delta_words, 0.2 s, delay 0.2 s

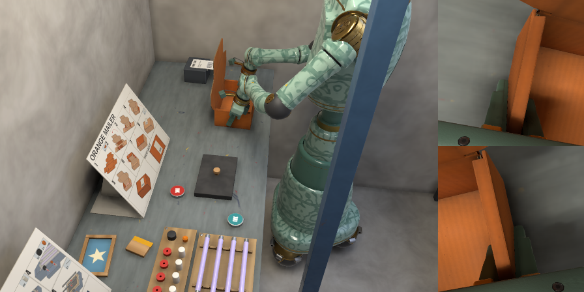R 95 1146 1654, -32 95 6, 18 0 98, 9. L 52 1141 1428, -34 94 6, 19 1 98, 9. Base. Camera 1968, 0 67 74, 100 -1 0

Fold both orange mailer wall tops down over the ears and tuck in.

R left 1 down 4 away 2 tipleft 1 close 9 L right 1 down 19 near 1 tipleft 1 close 2
